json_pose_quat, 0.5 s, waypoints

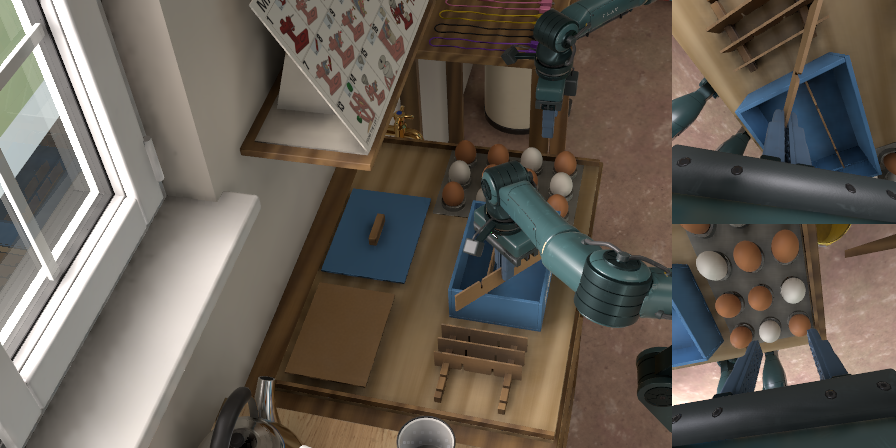R 384 -341 171, 0 0 -100, -18 -98 0, 53. L 475 8 137, -1 0 -100, 62 -78 -1, 2. Base. Camera 513 1111 1428, 15 -68 -72, -99 -10 -11
{"right": {"position": [0.384, -0.341, 0.171], "rotation": [0.001, 0.996, -0.092, 0.002], "gripper": 0.053}, "left": {"position": [0.475, 0.008, 0.137], "rotation": [0.002, -0.944, -0.330, 0.003], "gripper": 0.002}, "base": [0.000, 0.000, 0.000]}

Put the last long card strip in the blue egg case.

{"left": {"position": [0.449, -0.073, 0.131], "rotation": [0.001, -0.854, -0.520, 0.004], "gripper": 0.000}}
